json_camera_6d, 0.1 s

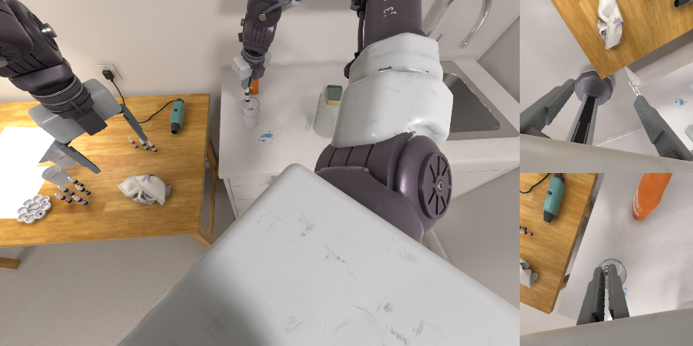R -49 -299 719, -21 25 95, 78 -54 32, 8. L -309 -50 452, 0 51 86, 66 -65 38, 104. Camera 626, 0 -51 -86
{"right": {"position": [-0.049, -0.299, 0.719], "rotation": [-0.590, -0.804, 0.076, 0.779, -0.542, 0.316], "gripper": 0.008}, "left": {"position": [-0.309, -0.050, 0.452], "rotation": [-0.754, -0.566, 0.333, 0.656, -0.649, 0.384], "gripper": 0.104}}

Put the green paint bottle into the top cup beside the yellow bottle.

{"right": {"position": [-0.049, -0.283, 0.745], "rotation": [-0.592, -0.803, 0.074, 0.779, -0.545, 0.311], "gripper": 0.000}, "left": {"position": [-0.310, -0.050, 0.453], "rotation": [-0.755, -0.566, 0.333, 0.656, -0.650, 0.384], "gripper": 0.104}}
